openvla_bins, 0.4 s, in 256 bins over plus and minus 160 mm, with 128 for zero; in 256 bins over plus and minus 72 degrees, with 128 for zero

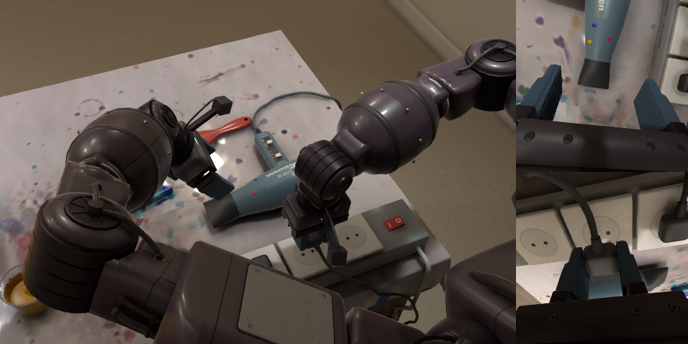R 89 105 1001, -5 62 78, -91 29 -29, 33. L -80 -2 1041, 50 38 78, 39 70 -59, 84. Camera 936, 3 -65 -76

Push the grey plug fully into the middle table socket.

128 135 138 129 128 128 62 128 128 128 128 128 128 229
